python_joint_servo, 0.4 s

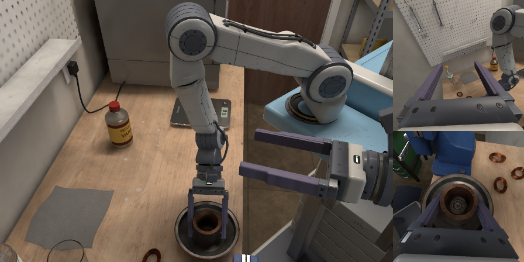R joints 30 62 135 116 51 -20, 619 -186 37, 47 53 -71, 74 -67 0, 72. L joints -9 5 145 124 68 15, 639 -62 446, 50 -86 -7, -86 -49 -17, 80. Torso joints 854. Camera 901 136 775, -46 -58 -67, -78 62 -1
right.servo_j([0.522, 1.076, 2.349, 2.025, 0.881, -0.358])
right.gripper.move(0.072)
left.servo_j([-0.157, 0.086, 2.536, 2.157, 1.188, 0.254])
left.gripper.move(0.080)
torso.move(0.854)

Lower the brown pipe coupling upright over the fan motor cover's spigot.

right.servo_j([0.522, 1.085, 2.342, 2.027, 0.882, -0.360])
right.gripper.move(0.062)
left.servo_j([-0.157, 0.087, 2.536, 2.158, 1.188, 0.253])
